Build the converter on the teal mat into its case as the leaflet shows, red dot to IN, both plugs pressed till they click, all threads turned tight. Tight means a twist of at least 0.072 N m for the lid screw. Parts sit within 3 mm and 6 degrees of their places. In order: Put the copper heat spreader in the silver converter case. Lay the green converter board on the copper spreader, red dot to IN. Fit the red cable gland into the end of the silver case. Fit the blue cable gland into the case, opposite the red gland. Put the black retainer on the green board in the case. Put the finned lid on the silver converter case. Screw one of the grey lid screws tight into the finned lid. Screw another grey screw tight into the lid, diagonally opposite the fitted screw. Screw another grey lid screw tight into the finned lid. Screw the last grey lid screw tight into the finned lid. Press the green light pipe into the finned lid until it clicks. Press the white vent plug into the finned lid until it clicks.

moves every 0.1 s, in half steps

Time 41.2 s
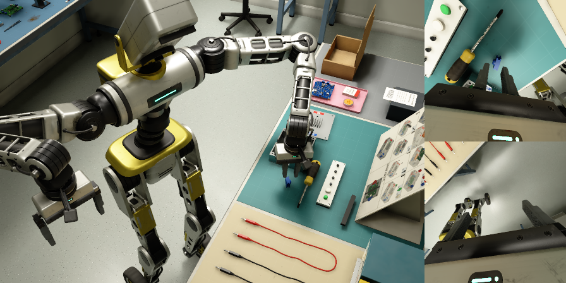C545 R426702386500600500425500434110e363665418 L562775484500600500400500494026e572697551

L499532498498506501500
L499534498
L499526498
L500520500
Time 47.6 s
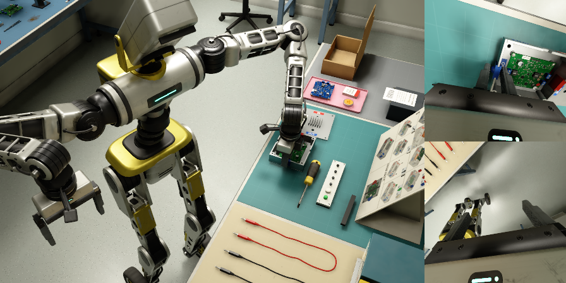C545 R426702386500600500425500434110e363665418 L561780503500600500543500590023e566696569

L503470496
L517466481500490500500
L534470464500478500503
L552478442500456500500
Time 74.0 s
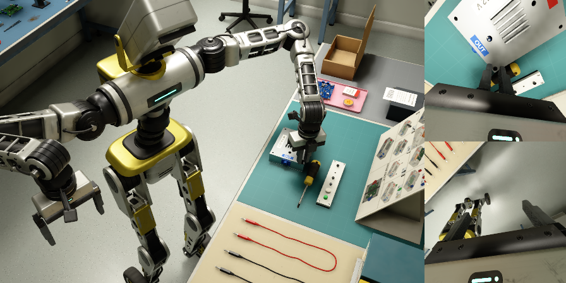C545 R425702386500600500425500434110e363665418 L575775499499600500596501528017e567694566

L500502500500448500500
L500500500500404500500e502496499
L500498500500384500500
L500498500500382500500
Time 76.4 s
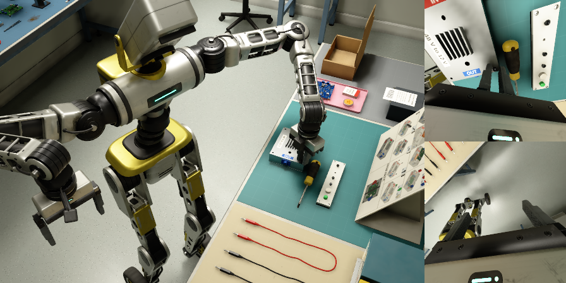C545 R426702386500600500425500434110e363665418 L574775499499600500567500426015e567696566

L500500500502380499500
L500500500500388500500
L500500500500428500500
hold
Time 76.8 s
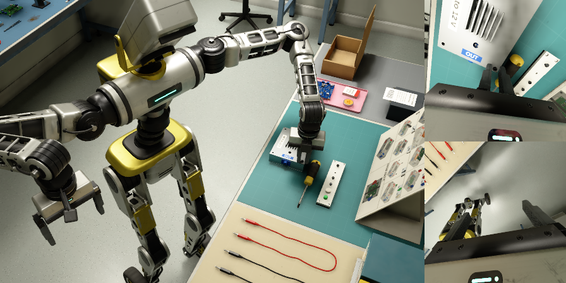C545 R425702386500600500425500434110e363665418 L574775499500600500598501482015e567696567

L500500500500496500500
hold
L500500500500500500485
L500500500500502500500
L500500500500512500500
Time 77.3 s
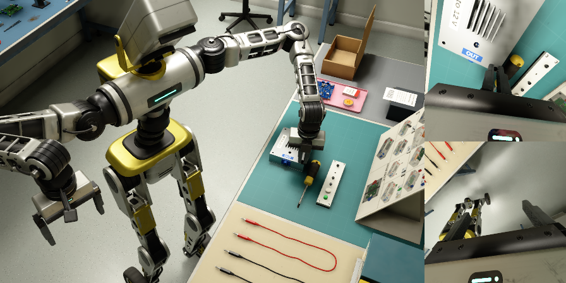C545 R425702386500600500425500434110e363665418 L574775499500600500598500482008e567696567

L500500500500552500500
L500500500500594500500e502494499
L500500500500616500500
L500500500498620501500
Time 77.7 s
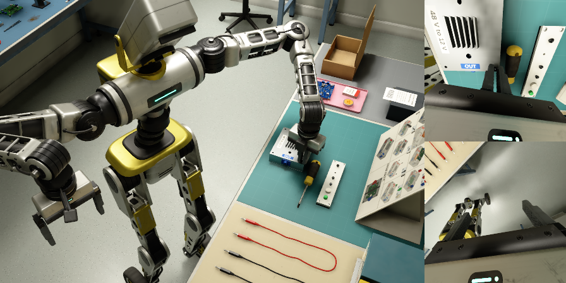C545 R425702386500600500425500434110e363665418 L574775499500600500572500430007e567695566

L500500500498620501500
L500500500500620500500
L502500499500620500500e503494496
L502500499500620500500
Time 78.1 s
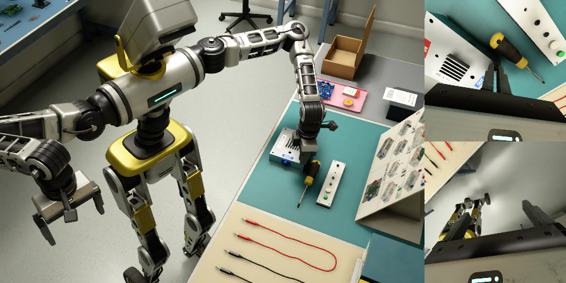C545 R425702386500600500425500434110e363665418 L574775499499600500491500400007e567695566

L502502499500620500500
L502502499497622499500
L502500499497622499500
L502500499500620500500e503496496
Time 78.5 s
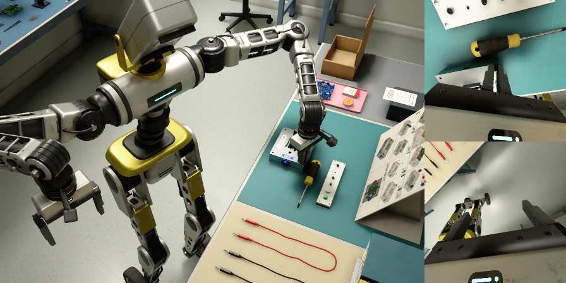C545 R425702386500600500425500434110e363665418 L574775499499600500416499446007e567695567

L502502499500620500500
L501502497499620498500
L499502498497620499500
L499502498498620501500
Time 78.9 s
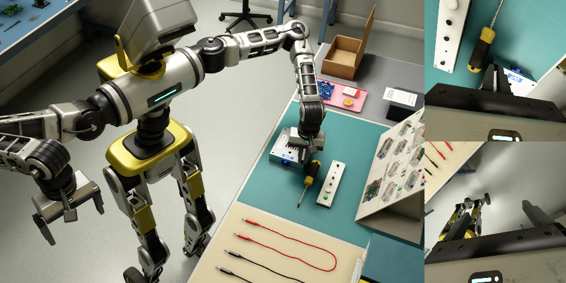C545 R425702386500600500425500434110e363665418 L574775499500600500405500531007e567695566

L499502498500620500500e502496499
L500502500500620500500
L499502498498622501500
L499502498498622501500
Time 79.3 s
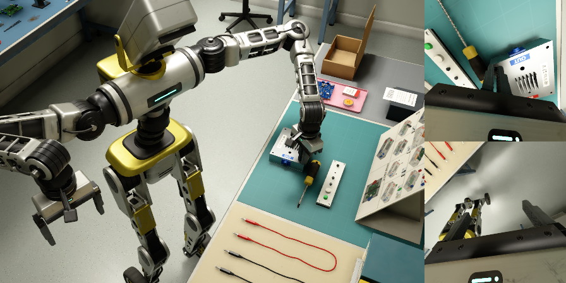C545 R425702386500600500425500434110e363665418 L574775499500600500465500594007e567695566

L499502498500620500500e504492498
L500502500500620500500
L500502500498620501500
L500502500498620501500
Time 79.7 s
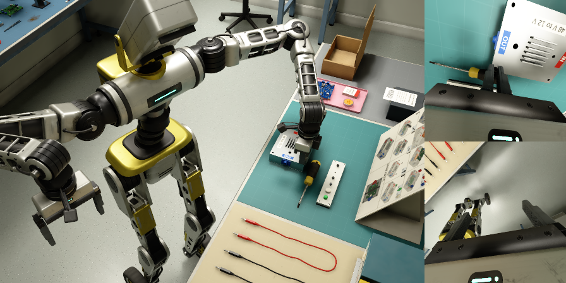C545 R425702386500600500425500434110e363665418 L574775499500600500552500586007e567694566

L500502500500620500500
L500502500500612500500
L500502500500572500500
hold
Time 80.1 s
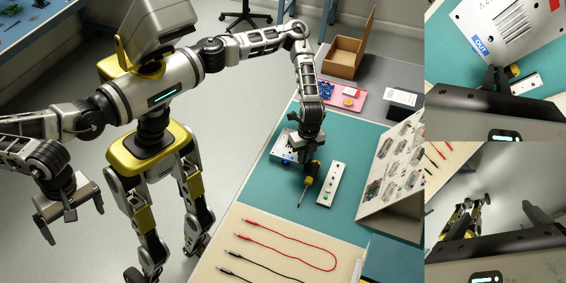C545 R425702386500600500425500434110e363665418 L574775499500600500596500528007e567695566

hold
hold
L500500500498498501510
L500500500500490500507
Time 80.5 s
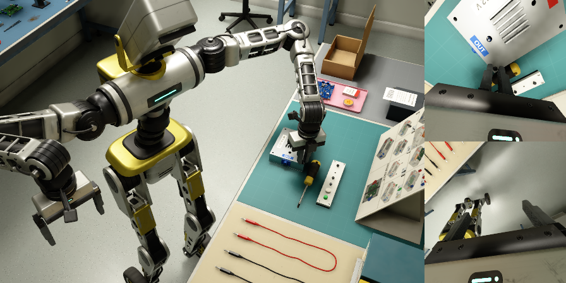C545 R425702386500600500425500434110e363665418 L574775499499600500596501527017e567695566

L500502500500450500500e502496499
L500500500500404500500
L500500500500384500500
L500500500500380500500
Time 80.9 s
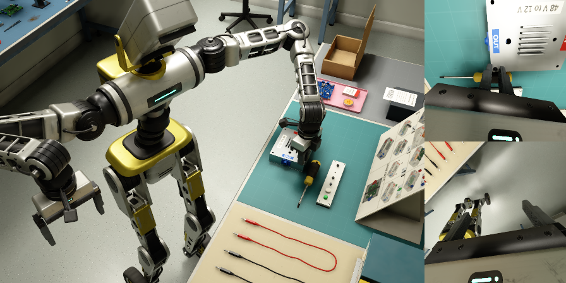C545 R425702386500600500425500434110e363665418 L574775499500600500557500582014e567694566

L500500500500380500500e503496496
L500500500501380502500
L500500500500380500500
L500500500502380499500
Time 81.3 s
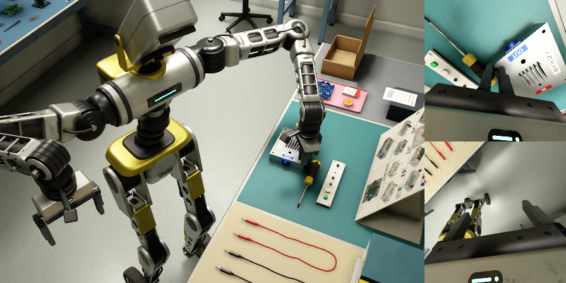C545 R425702386500600500425500434110e363665418 L574775499500600500471500596014e567694566

L500500500503380501500
L500500500500380500500
L500500500500380500500e502496499
L500500500500380500500
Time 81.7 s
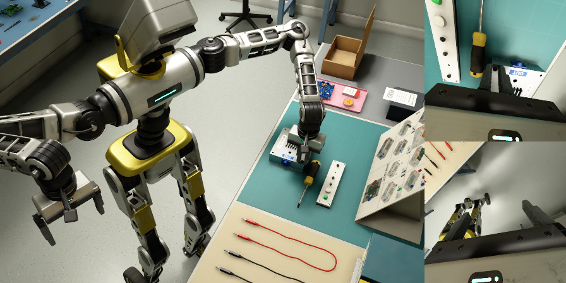C545 R426702386500600500425500434110e363665418 L574775499499600500412499548014e567695566

L502500499500378500500
L500500500500378500500
L500500500500380500500
L500500500501380502500
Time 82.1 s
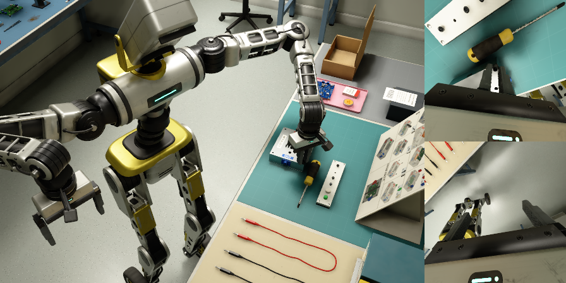C545 R425702386500600500425500434110e363665418 L574775499500600500413500451014e567695566

L500500500501380502500e502496499
L500500500500380500500
L499500498502380499500
L498500501502380499500
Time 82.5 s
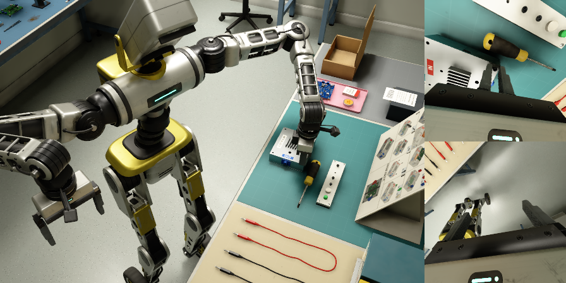C545 R425702386500600500425500434110e363665418 L574775499500600501484500401014e567695566

L500500500500380500500
L501500502500380500500
L500500500500380500500e501496502
L500500500500380500500
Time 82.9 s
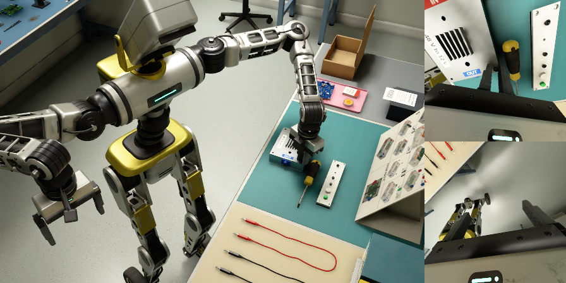C545 R426702386500600500425500434110e363665418 L574775499500600500558500419014e567696566

L500500500500380500500
L500500500500388500500
L500500500500428500500
hold
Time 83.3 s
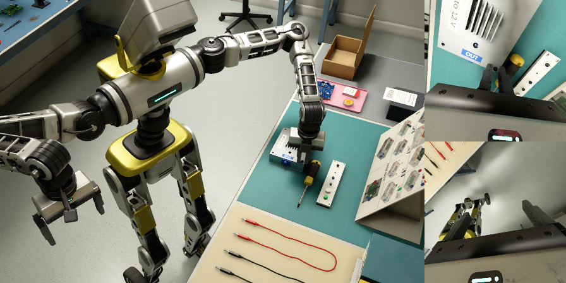C545 R426702386500600500425500434110e363665418 L574775499499600500598500480014e567696567

L500500500500496500500
hold
L502500499500500500486
L500500500500502500500
L500500500500510500500
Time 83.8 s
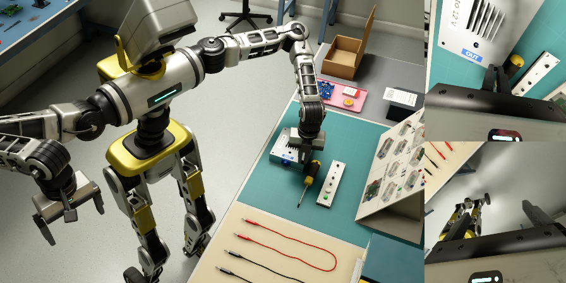C545 R425702386500600500425500434110e363665418 L574775499499600500598501482008e567696567

L500500500500552500500
L500500500500596500500e502494499
L500500500500616500500
L500500500500620500500
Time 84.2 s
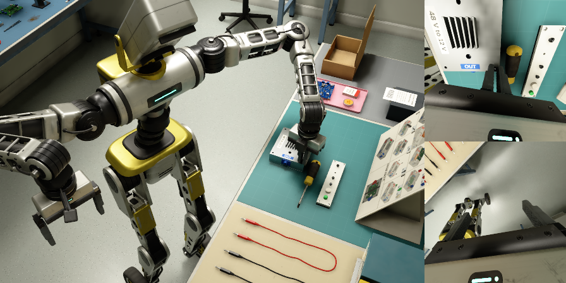C545 R425702386500600500425500434110e363665418 L574775499499600500571501430007e567696566

L500500500500620500500
L500500500498620501500
L500500500498620501500e502494499
L500500500500620500500
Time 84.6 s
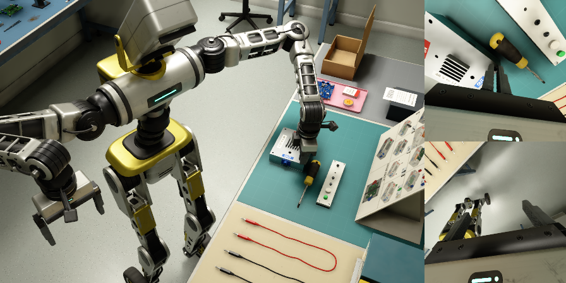C545 R426702386500600500425500434110e363665418 L574775499499600500490500400007e567695566

L500500500500620500500
L500500500500620500500
L500500500498620501500
L500502500498620501500
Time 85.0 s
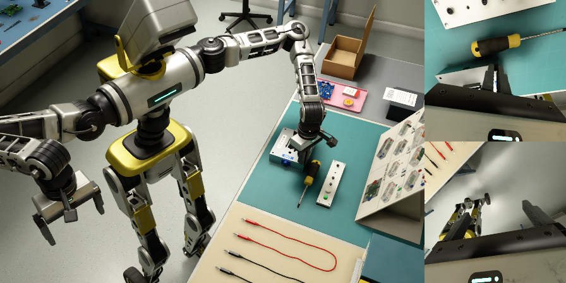C545 R426702386500600500425500434110e363665418 L574775499499600500416500445007e567695566

L499502498498620501500e503494496
L499500498499620498500
L499502498499620498500
L499502498498622501500
